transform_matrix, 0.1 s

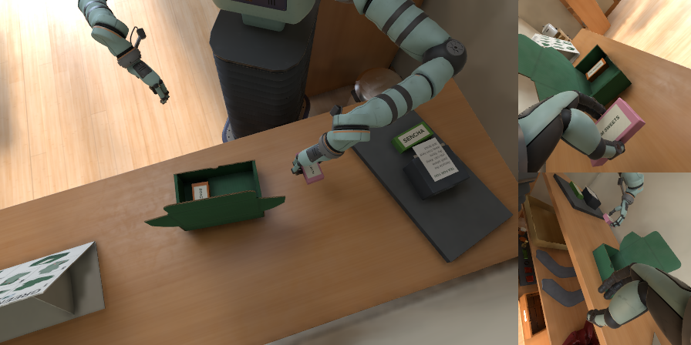R 385 -206 152, 12 6 -99, 44 89 10, 29, tips 13 18 105, 18 60 105, 3 60 105. L 475 266 141, -9 12 -99, -57 81 15, 42, tips 13 -13 104, 17 -67 105, 3 -68 106. Base. Camera 822 255 983, -32 -13 -94, -29 96 -3
right matrix: -0.892 0.436 0.117 0.385 0.445 0.894 0.059 -0.206 -0.079 0.104 -0.991 0.152; gripper: 0.029; thumb: 0.013 0.018 0.105; index: 0.018 0.060 0.105; middle: 0.003 0.060 0.105
left matrix: -0.814 -0.574 -0.091 0.475 -0.581 0.805 0.118 0.266 0.006 0.149 -0.989 0.141; gripper: 0.042; thumb: 0.013 -0.013 0.104; index: 0.017 -0.067 0.105; middle: 0.003 -0.068 0.106
base: 0.000 0.000 0.000

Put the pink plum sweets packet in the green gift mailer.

right matrix: -0.892 0.436 0.117 0.385 0.445 0.894 0.060 -0.206 -0.079 0.105 -0.991 0.152; middle: 0.003 0.060 0.106
left matrix: -0.838 -0.539 -0.078 0.511 -0.545 0.830 0.121 0.214 0.000 0.144 -0.990 0.136; gripper: 0.028; thumb: 0.014 -0.032 0.101; index: 0.017 -0.054 0.103; middle: 0.004 -0.061 0.104
base: 0.000 0.000 -0.001
